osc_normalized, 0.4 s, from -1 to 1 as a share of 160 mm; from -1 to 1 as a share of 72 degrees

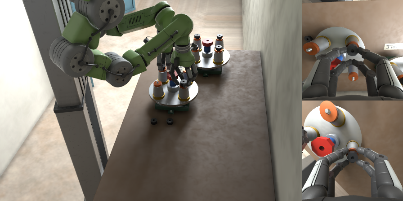R 341 -20 149, 0 0 -100, 76 -65 0, 19, tips 18 -17 146, 18 17 147, -18 17 147, -18 -17 147. L 283 111 145, 0 0 -100, 32 95 0, 20, tips 18 17 146, 18 -19 146, -18 -6 145, -18 4 146. Base. Camera 200 -1133 960, 0 78 -63, 99 -7 -8

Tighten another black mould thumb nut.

[0.001, -0.004, 0.004, -0.004, 0.004, 0.005, 0.71, 0.000, 0.000, 0.000, 0.000, 0.000, 0.000, 0.000, 0.000, 0.000, 0.000, 0.000, 0.000, -0.074, -0.061, -0.001, 0.001, 0.001, -0.661, 0.91, 0.000, 0.000, 0.000, 0.000, 0.000, 0.000, 0.000, 0.000, 0.000, 0.000, 0.000, 0.000, 0.000, 0.000, 0.000]
